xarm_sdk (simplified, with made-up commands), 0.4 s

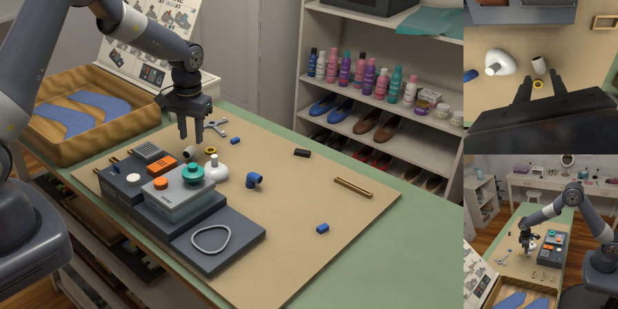R 568 17 87, 0 0 -100, -30 95 0, 38. Base. Camera -69 -800 716, 58 60 -56, 71 -70 -2
arm.set_servo_cartesian([567.8, 16.9, 87.0, -179.9, 0.0, -162.6])
arm.set_gripper_position(295)
base.move(0.0, 0.0, 0.0)

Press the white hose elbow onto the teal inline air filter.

arm.set_servo_cartesian([567.6, 16.7, 76.6, -179.9, 0.0, -162.6])
